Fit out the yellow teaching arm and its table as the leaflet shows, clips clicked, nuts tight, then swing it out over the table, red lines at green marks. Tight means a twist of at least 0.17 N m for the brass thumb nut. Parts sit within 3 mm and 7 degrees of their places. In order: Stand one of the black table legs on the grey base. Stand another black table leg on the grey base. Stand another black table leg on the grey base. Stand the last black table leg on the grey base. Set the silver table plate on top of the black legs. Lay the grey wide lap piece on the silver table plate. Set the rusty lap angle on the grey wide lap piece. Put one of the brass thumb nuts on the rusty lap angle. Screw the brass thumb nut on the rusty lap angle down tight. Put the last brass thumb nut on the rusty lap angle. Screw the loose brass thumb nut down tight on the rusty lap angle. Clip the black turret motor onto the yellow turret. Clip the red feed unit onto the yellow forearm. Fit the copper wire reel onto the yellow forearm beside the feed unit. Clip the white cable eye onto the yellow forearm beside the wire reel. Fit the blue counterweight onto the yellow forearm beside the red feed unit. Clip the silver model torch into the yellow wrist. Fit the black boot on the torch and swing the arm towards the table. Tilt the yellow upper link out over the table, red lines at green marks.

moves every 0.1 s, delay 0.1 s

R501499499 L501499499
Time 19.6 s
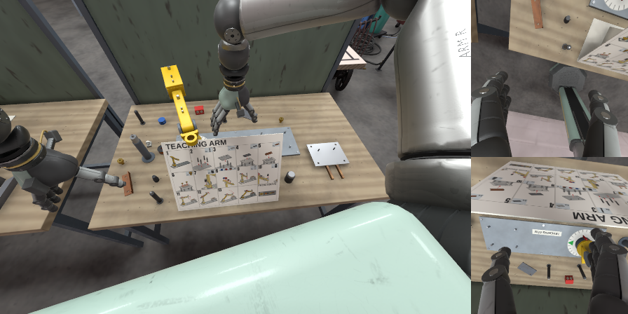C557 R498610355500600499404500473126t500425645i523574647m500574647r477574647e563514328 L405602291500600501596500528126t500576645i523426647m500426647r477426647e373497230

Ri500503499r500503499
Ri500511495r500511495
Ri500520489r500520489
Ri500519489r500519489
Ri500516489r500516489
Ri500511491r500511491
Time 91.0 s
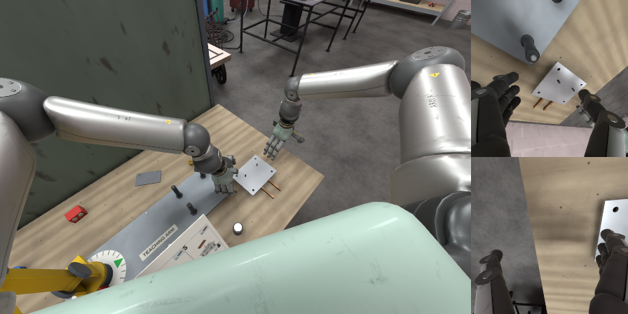C557 R552663373506600505429508430126t500414638i523585640m500585640r477585640e592550327 L495651327524594526521469593099t500559645i523443647m500442646r477443647e413548300

L526510511502526509500e542498509
L527511512502522507500e542500507
L526511512502518505500e539504505
L517510508501512503500
L509509505501507502500
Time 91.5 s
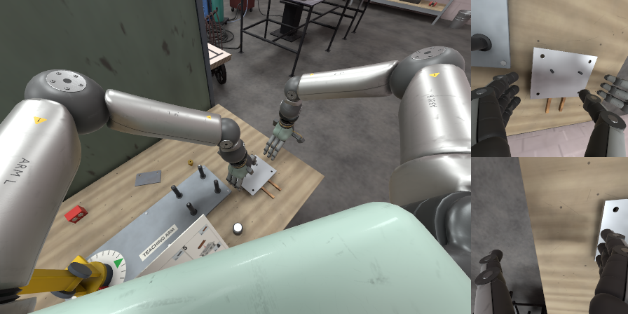C557 R552664373506600505429508430126t500414638i523585640m500585640r477585640e591550327 L509658333520596519564473571100t500559645i523442647m500442647r477442647e433548304

L503505502
hold
hold
L500499498
hold
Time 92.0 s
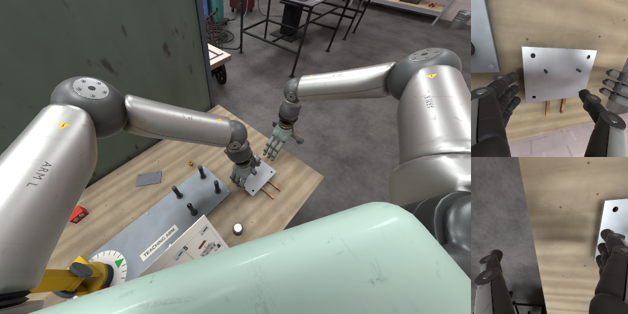C557 R552665373506600505429508430126t500414638i523585640m500585640r477585640e591551327 L512661335519596518569474567100t500559645i523442647m500442647r477442647e438550304

hold
hold
L499500498
hold
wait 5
R499506499e497509502 L500508499e501513500
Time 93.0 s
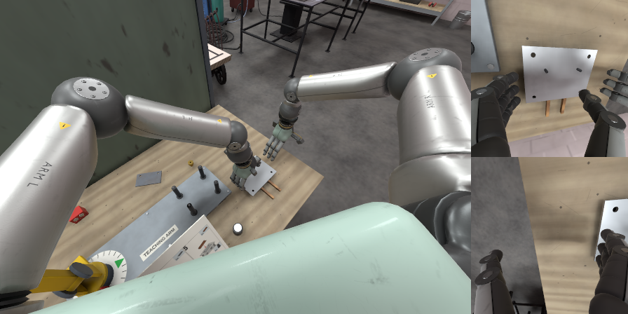C557 R552665373506600505429508430126t500414638i523585640m500585640r477585640e591551327 L512661335519596518569474567100t500559645i523442647m500442647r477442647e438550304

R499513499500499500500e498516501 L500516500500499501500e501523499
R500515499e497516501 L499519499e502523499
R500514499e495512502 L499518499e503522499
R499513499 L500516499e501523498
R499513498 L500514499e502519498
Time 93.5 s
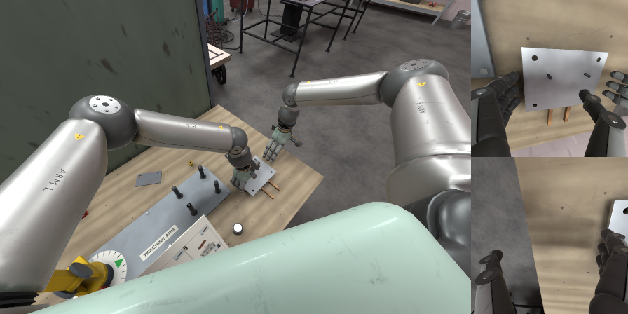C557 R552671373506600505429508430126t500414638i523585640m500585640r477585640e590556327 L512669335518597518569475568100t500559645i523442647m500442647r477442647e438559303

R499512499 L499509498e503510499
R500511499 Le500506499
R500506499 L499500499
hold
hold
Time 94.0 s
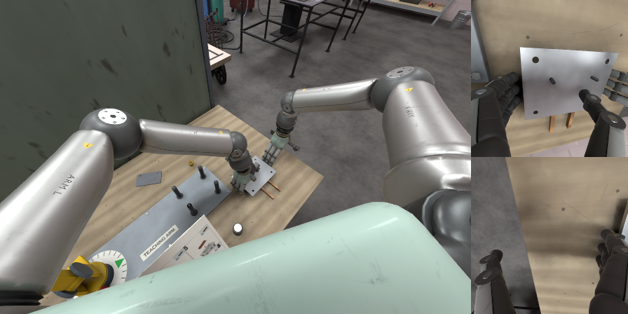C557 R552678373506600505429508430126t500414638i523585640m500585640r477585640e588560328 L512673335518597518569475568100t500559645i523442647m500442647r477442647e438565303

hold
hold
Lm500501500
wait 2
R498499497 L500501500501500500500
R497499496501500500500 L502502502
R496499496 L503502503
R496500496 L504502504
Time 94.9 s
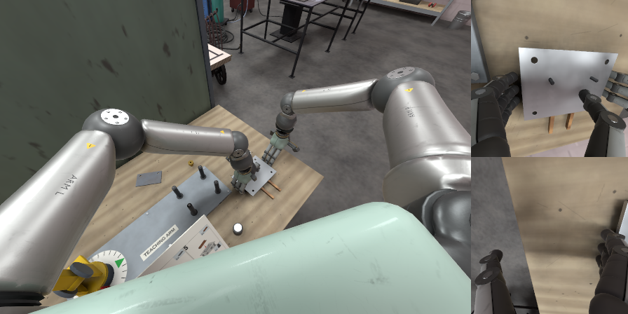C557 R551678372506600506429508430126t500414638i523585640m500585640r477585640e589560328 L512674336517597518569475568100t500559645i523441646m500441646r477440646e439565303

R496500495 L504502504
R496499495 L503502503r500504501
R495499495m500501499 L503502503
R495499495 L504501503i500504501m500504501r500505501e501507499
Ri500504498m500504498r500504498 L503501503i500505501m500506501r500507501e499507499
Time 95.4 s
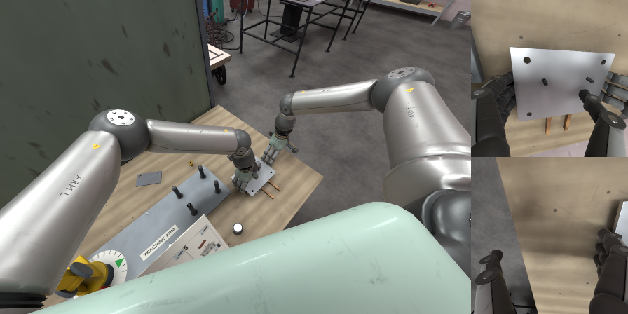C557 R550678371506600506429508430126t500414638i523581642m500581642r477581642e589560328 L513674337516597517569477568103t500559645i523438646m500438646r477438646e442566303

Ri500506497m500506497r500506497 Li500507501e498505499
R497499497i500507497 L502500502i500508502m500508502r500509502
R497497496m500507496r500507496 L503498502i500509502m500509502r500509502e496506499
R496494496i500508496m500508496r500508496 L503495502r500510502e497503500
R496491497 L503491502i500510502m500510502r500511502e496500500
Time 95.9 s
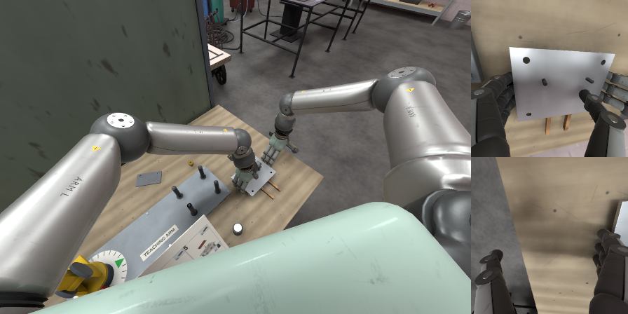C557 R550677371506600506429509430126t500414639i523581642m500581642r477581642e589560328 L514674337516597517569477568103t500559645i523438646m500438646r477439646e441567302

R496488496i500509495m500509495r500509495 L503487502m500510501e498496501
R495486495i500510495m500510495r500510495 L502485502i500510501m500510501r500511501
R495485495i500510494m500510494 L503484502i500510501m500510501r500511501
R496487495i500510494m500510494r500510494 L504485503i500511501m500511501
R495490495i500510494m500510494r500510494 L504488503
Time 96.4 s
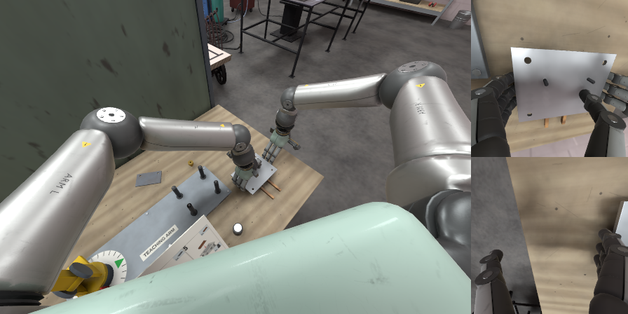C557 R551671371507600507429510430126t500414639i523582642m500582642r477582642e591557327 L513668337516597518569476568101t500560645i523440646m500440646r477441646e439565303

R494493495m500511494 L504490503r500511501
R495496495i500511493r500511494 Lr500511501
Rm500511493r500511493 Li500511502m500511502r500511502
Ri500511493m500511493r500511493
hold
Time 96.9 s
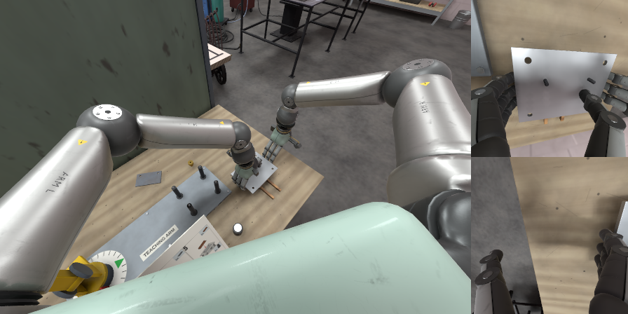C557 R551669371507600507429510430126t500414639i523583641m500583641r477583641e592555327 L513666337516597518569476568101t500559645i523441646m500441646r477441646e438563303

Rr500511493
Rm500511493 Li500512501
Ri500511493 Lm500512501r500512501
Rr500511493
hold
Li500512501
Rm500511494r500511494
R493497494 L504494504
R491490496 L502487506
R488481499 L500478509m500512501
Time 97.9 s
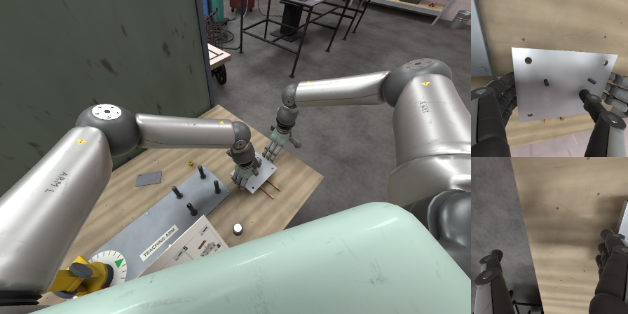C557 R551668371507600507429510430126t500414638i523585640m500585640r477585640e592555327 L513666337516597517569476568100t500559645i523442647m500442646r477442647e438563303

R484474502 L497472512
R480472504 L493470513
R474474506498499502500r500511493 L486471516501500499500r500512502
R469478509 L481474519i500512501m500512502
R465481510e469490512 L477477520501499499500
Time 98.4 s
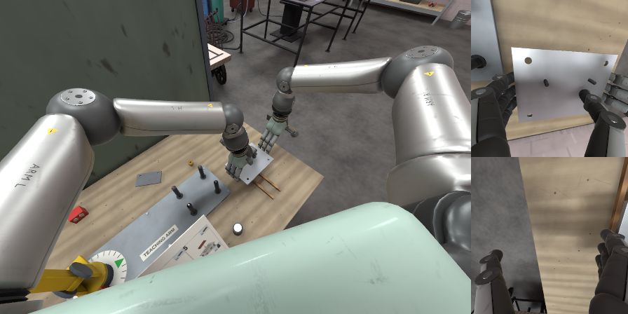C557 R544656377506600506429509430126t500414638i523585640m500585641r477585641e588550328 L506653342516597517569477568100t500559645i523442646m500442646r477442647e432555303

R462483509498498501500i500510494m500510493e465491512 L475479518r500512501
R459484502 L473481512501500499500
R458487493 L471483503500500499500i500512501
R458490484499499502500 L471486493m500512501
R459494474 L472490484
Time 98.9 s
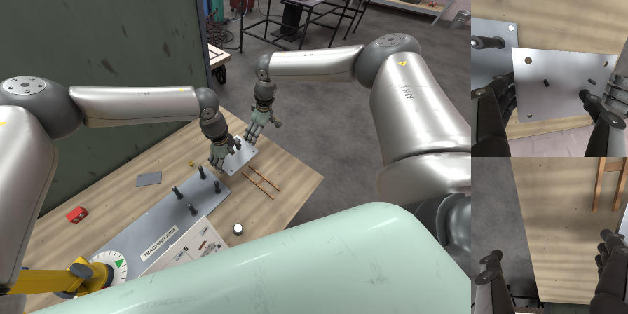C557 R527650381506600505429508430126t500414638i523584640m500584640r477584641e574547333 L489646345515598516569478569100t500559645i523442646m500442647r477442647e420549301

R461497469 L474494479
R461498466m500511493r500511492 L474495477r500511501
R463498466i500511494 L475496477
R463498466e477495503 L475496477m500511501
R464498468e473489502 L474496476r500509501
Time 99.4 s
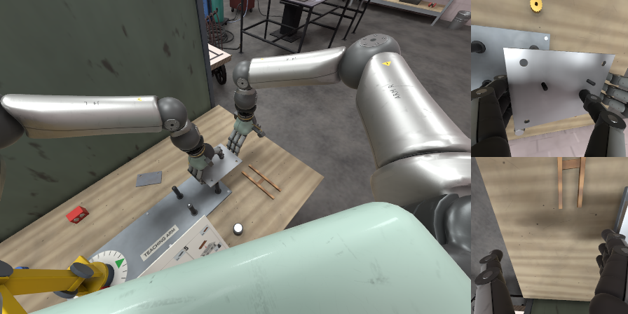C557 R509649367506600505430508429126t500414638i523586639m500586639r477586639e566548335 L472645332515597516569478569097t500559645i523445646m500445647r477445647e400547294

R464498469i500508495m500509495 L474497476i500507501m500507501r500507501
R467498469i500508495r500509495 L477498478i500506502m500506501r500506501e475498482
R471497474 L481496482r500505501
R477499478i500507495m500508495 L487498486i500505501m500505501
R482500481 L491499490i500505501m500504501r500504501
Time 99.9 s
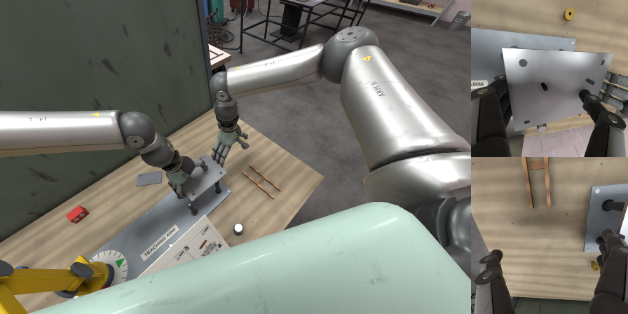C557 R495649354506600506430508429126t500414638i523587640m500586639r477586639e555545336 L458644320515597517569477569096t500559645i523445647m500445647r477445647e385545284

R484500483i500506495m500507495r500508495 L493499492r500504501
R485500484i500506496 L494500493i500505501m500504501r500503501
Rm500507495r500508495 L498499497i500504501m500504501
R494498493m500507496r500508496 Lm500504500r500503500
Lm500504500
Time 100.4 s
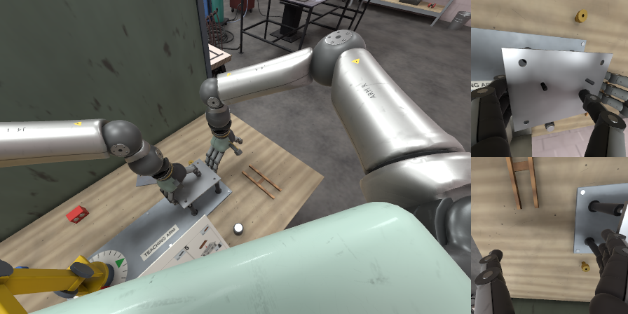C557 R490650350506600505430508429126t500414638i523586639m500585639r477586639e550546336 L453645315516597517569477569098t500559645i523443647m500444647r477444647e379546279

Ri500506497 Lm500503500r500503500
Li500505501m500503501
Rr500507495
hold
Ri500505497m500506497 Li500505500
Rr500507496
hold
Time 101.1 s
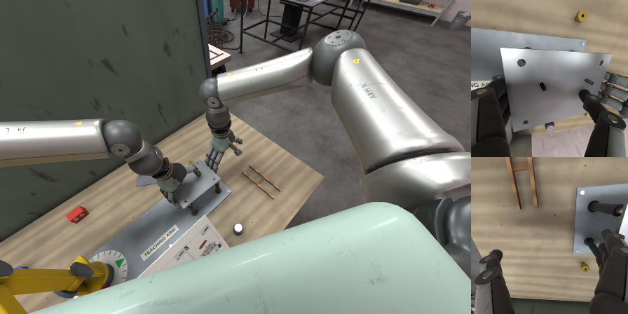C557 R490650349506600505430508429126t500414638i523585640m500585640r477585640e550546336 L453645315516597516569477569100t500559645i523442646m500442646r477442646e379546279

Li500505501
Ri500505497 L504498502r500504501
R498501496501500502500 L504503503503501500500
R500504496503501502500r500506495 L505508504505501500500m500505501
R500505496m500506496r500506495 L505508503504501500500
R498504496i500505497m500506496r500507496 L504504503
R497502496 L504502503
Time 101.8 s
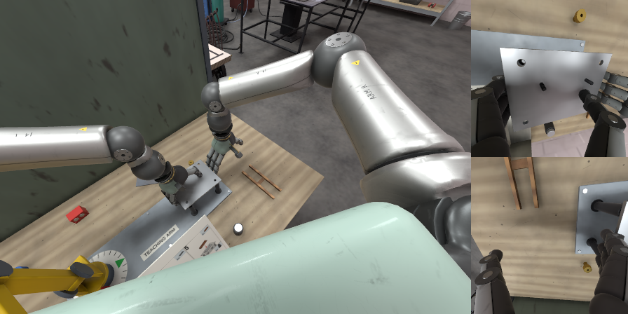C557 R490652349505599509429510430126t500414638i523585640m500585641r477584640e551548336 L453649315515597520570475567100t500559645i523442646m500442646r477442646e379549279

R497501496 L504501502
R497501496 L504501502i500506502r500504502
R497501496 L503501502
R497502496 L503500502m500506501
R498503496 L504500503r500505501
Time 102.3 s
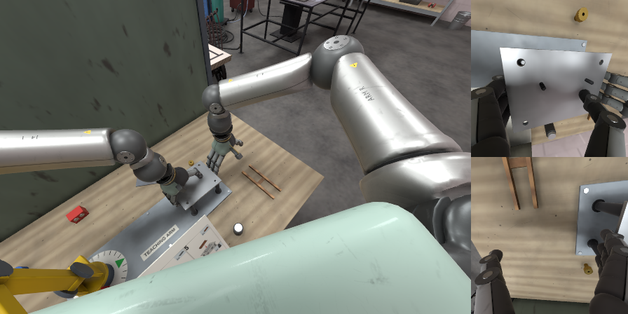C557 R490654349505600508429510430126t500414638i523584640m500584640r477584641e551549336 L453651315515597520570475567100t500559645i523441647m500442646r477441647e379550279

L504500503
R497502496 L504499503i500507501
R497501496 Lr500505501
hold
Li500507501r500506500
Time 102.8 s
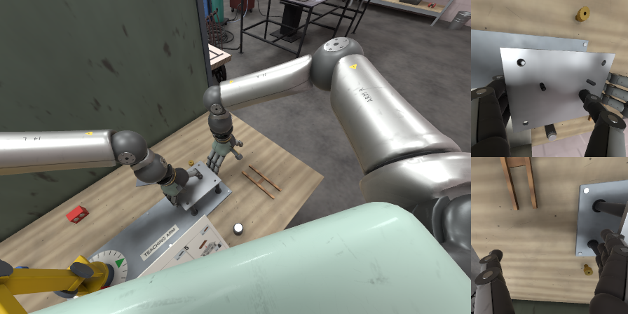C557 R490655349505600508429509430126t500414638i523585640m500585640r477585640e551550336 L453652315515597520570475567099t500559645i523442647m500442646r477441647e379551279

Rr500507495
hold
hold
Lr500504501
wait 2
R497497496 L504495503r500504501
R497495496r500507496 L504494503
R497494496500500501500 L504493502r500504501
R497494496r500508496 L504492502
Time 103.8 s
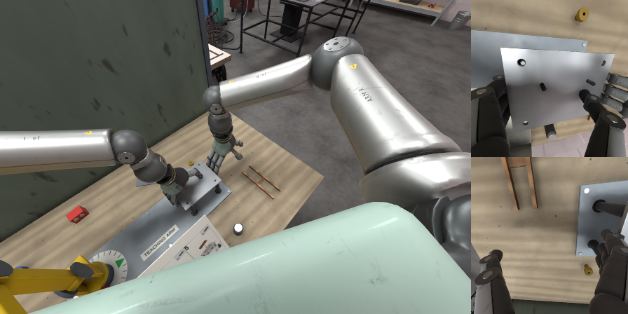C557 R490654349505600508429509430126t500414638i523585640m500585640r477584640e551549336 L453651316515597520570475567099t500559645i523442647m500442646r477442646e379550279

R497494496 L504493503
R497495496i500504497 L503494503
Ri500504498r500507496 Li500506500
L504497502r500503501
Rm500505497
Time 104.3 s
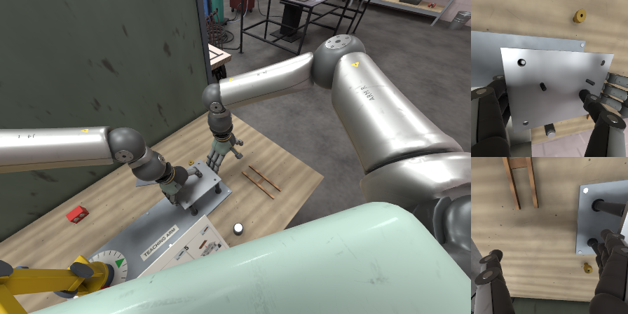C557 R490653349505599509428510431126t500414638i523585640m500585640r477585640e551548336 L453649316515597520570475567099t500559645i523442647m500442646r477442647e379549279

Lm500505502
Li500505501
Lm500505501
hold
Li500505502
Rr500506496
hold
Lr500504500
Ri500505497 L503498502501500499500
R497497496500499500500m500506496r500507496 L504499502501500498500
R497496496500499498500 L504500502501500497500
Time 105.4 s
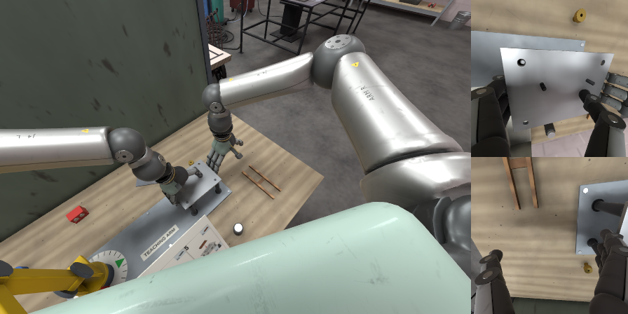C557 R490653349505599509428510431126t500414638i523584641m500584640r477584640e551548336 L453649316516597521570474567099t500559645i523442647m500442647r477442646e379549278

R497496497500499498500m500507496 L504501502502500497500
R497496497500500498500 L504501502502499496500i500506501
R498497496501500498500i500505496r500508496 L504501502502499496500
R498497496501499498500 L504500502502500497500r500503501
L504499502501500498500
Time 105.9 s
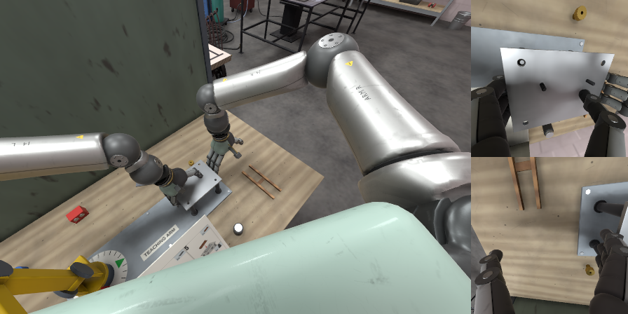C557 R491652349511599511429515431126t500414638i523584640m500584640r477585640e547547336 L454651316521595523568469567100t500559645i523442647m500442647r477442646e376552275

hold
hold
Rr500506496 Lm500505500
Ri500505498
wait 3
R497500497r500506496 L504499503501500500500i500506500m500504501
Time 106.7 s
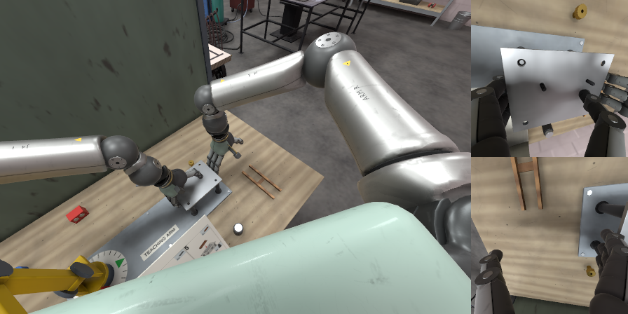C557 R491652349512599511430516431126t500414638i523585640m500585640r477585640e546547336 L454652315522595523567468567099t500559645i523442647m500443646r477442646e375553274

R497502498500499502500 L505500503501499501500
R497503498 L504500503
R497502497 L504500503r500504501
R497501496m500506497 L504500502501500500500i500505501
R497500496 L504500502
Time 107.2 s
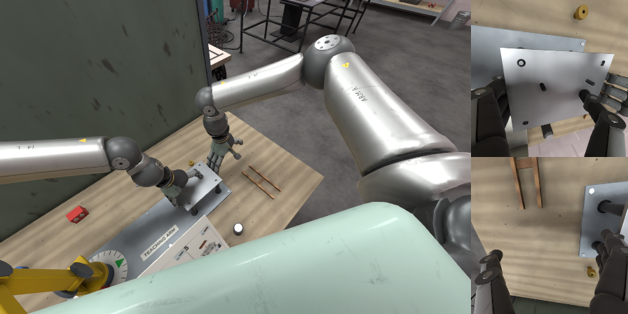C557 R490654350511599512430516430126t500414638i523585640m500585640r477585640e546548336 L454653316521595523567469567099t500559645i523443646m500442646r477442646e376554275

R497500496 L504500502
R497500496
Rr500506496 Li500505502m500504502
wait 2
Ri500505497
Lm500506501
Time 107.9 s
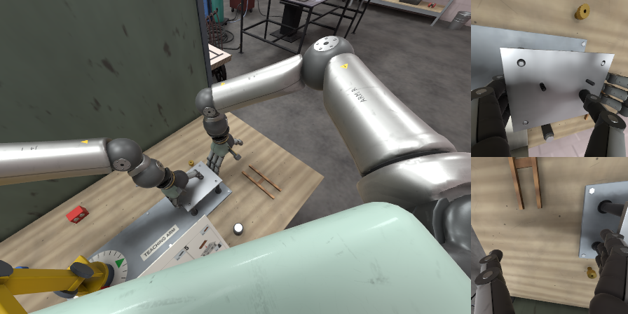C557 R490654350511599512430516430126t500414638i523584640m500585641r477584640e546549336 L454654316521595524567469567100t500559645i523442647m500441647r477442647e376555276

hold
Rr500506497
hold
Rm500506496
hold
Ri500506497 Li500506501m500506500
R498499497 L504498502
R498501497 L504499502i500507501r500505501
R498502497 L503500502e502498503
R500501499 L501500499
R503500502r500506497 L498499496m500504501r500504501
R506499505 L495499494
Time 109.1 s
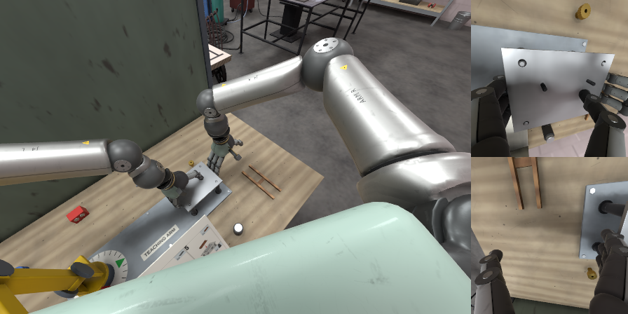C557 R491656350511599512430516430126t500414638i523586640m500586640r477586640e546550336 L454655315521595524567469567098t500559645i523444647m500444646r477443647e376555276

R507497507500500501500i500500499r500503498 L494498493i500502500m500500501r500499500
R506491505i500496502m500497502r500497502 L495491494i500497499m500496500r500497499
R505484502i500496502m500495503r500495503 L498483496i500495499
R503476501i500497502m500495503r500495503e503484499 L499476497i500495499m500497499r500498499
R502471500e501476498 L500472498
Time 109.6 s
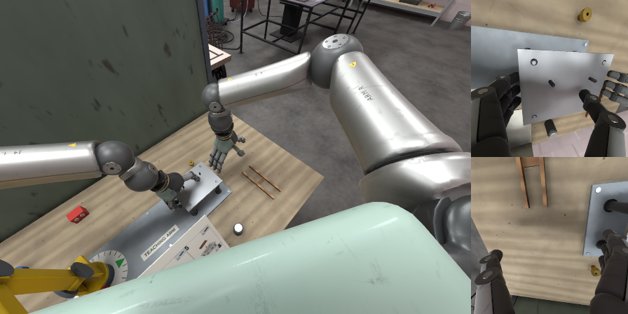C557 R493652353510599511430515430126t500414638i523586639m500588639r477588639e550547336 L451652313521595524567468567098t500559645i523445647m500444647r477444647e373552272

R502473500e497471496 L500473499r500499500
R501478500r500499500e497475496 L500478499i500499500
R500486500e496485497 L500487499
hold
R501500499
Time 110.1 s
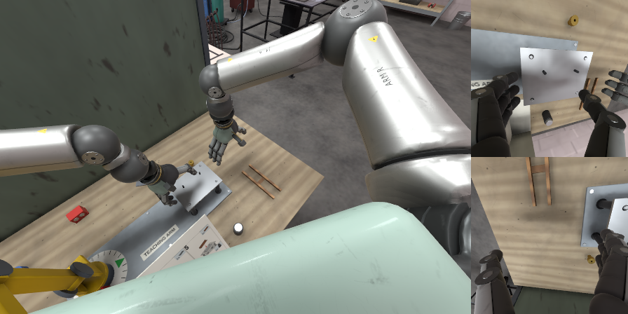C557 R494639354509599511430515430126t500414638i523585640m500585640r477584640e550534335 L451639313521595524567468567099t500559645i523442646m500442647r477442647e371544270

R501500499
hold
hold
hold
R502499499 L502499499
hold
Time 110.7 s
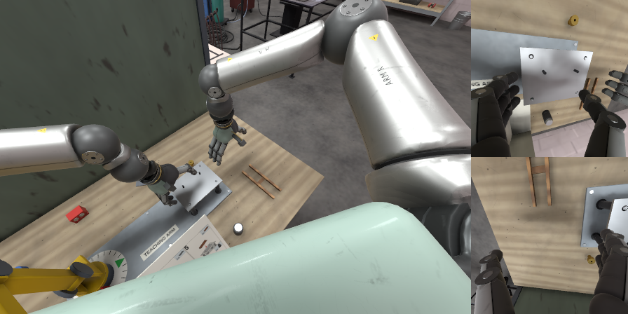C557 R494639353510599511430515430126t500414638i523585640m500585640r477584640e550534335 L451639313521595524567468567099t500559645i523442646m500442646r477442647e372544270

hold
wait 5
Lt500502500i500497500m500499500r500497500
Lt500506501i500486498m500495501r500491499
Lt500509502i500470492m500489501r500475494
Lt500512500i500468489m500487500r500463486
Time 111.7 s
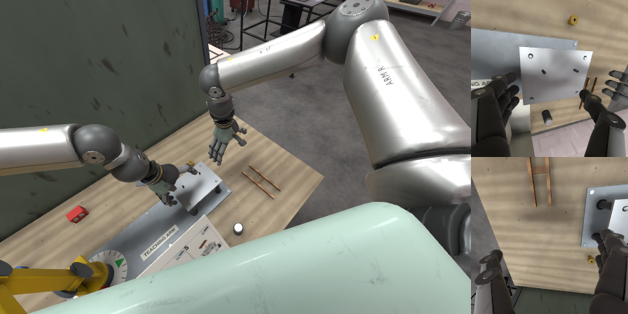C557 R494639353510599511430515430126t500414638i523585640m500585640r477584640e551534335 L451639313521595524567468567103t500561645i523437646m500440647r477439647e372544270

Lt500511499i500472486m500490499r500468485
Lr500480488
Li500491493m500498500
hold
hold
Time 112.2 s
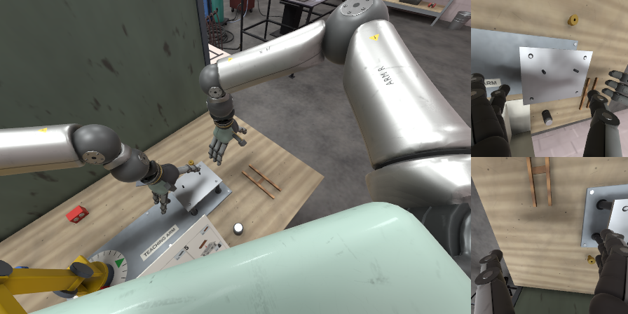C557 R494639353510599511430515430126t500414638i523585640m500585640r477584640e551534335 L451639313521595524567468567126t500575645i523400631m500426646r477398630e372544270

R514495498498501502500 L495498501499498500500t500496500m500504500
R529491496497501505500 L489499503499496500500t500492500m500508500
R546495494496502507500 L485502505498494500500t500490500m500510500
R559503492495502508500 L482507507497492500500t500489500m500510500
R565508489495502508500 L477511510496490501500t500491500m500510500
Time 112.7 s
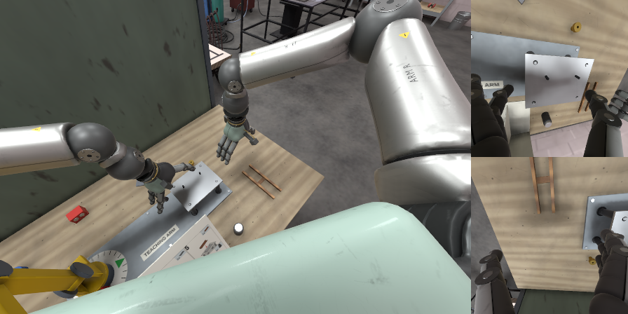C557 R505637352504600507428508431126t500414638i523585640m500585640r477584640e567533333 L447639314520595523563469571116t500568645i523398629m500434647r477397629e370544268

R563511488497502507500e570510475 L475514512496488501500t500493500m500510500e499503499
R561513487499501504500 L474515513495486501500t500494500m500511500
R561514485501500501500 L472516512494485501500t500494500m500511500
R558516483503499499500e550522466 L473516512494485501500t500493499m500511497
R558517483505499497500 L473516513495484501500t500492500m500511493
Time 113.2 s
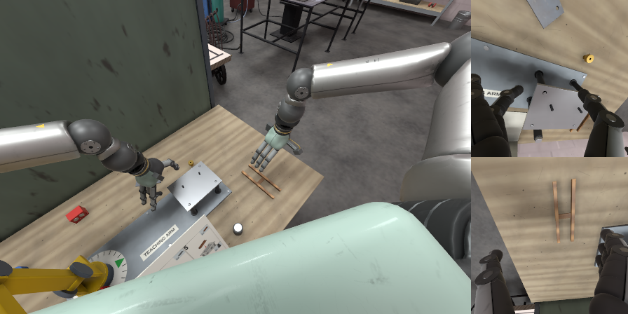C557 R538644345493600504427498432126t500414638i523585640m500585640r477584640e604540319 L432647321514597518545477586089t500557645i523398629m500450647r477397629e368547267

R557519483506499495500 L474516514495483502500t500492500m500505497
R552519484507498494500e533520464 L475516514494483502500t500492498m500504494
R545517485506498494500 L474516515494484502500t500491495m500502496
R538513487504499495500 L474515514494484502500t500491492
R528508491 L474514514495485502500t500497501i500501501m500505498r500501500
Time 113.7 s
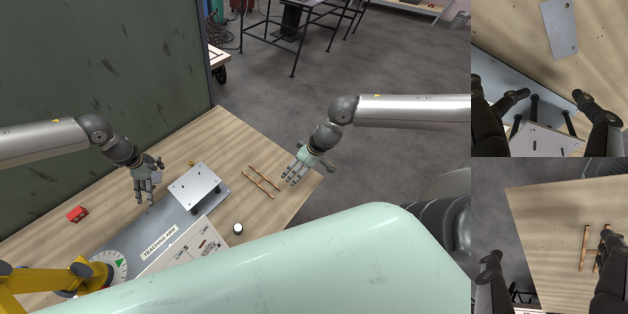C557 R567654337501599514429511430126t500414638i523585640m500585640r477584640e626551297 L418656329507599510516489598066t500546644i523398629m500462639r477397629e371551271

R519505494501500499500 L474514514495487502500t500500499i500499500m500499500r500500499
R510502496 L476512513496488502500t500498498m500501500r500499500
L479510511497490502500t500493498i500503503m500508499r500501502
L481509509498493502500t500499497i500501500m500499500r500499500
L484508508498494502500t500500497i500499499
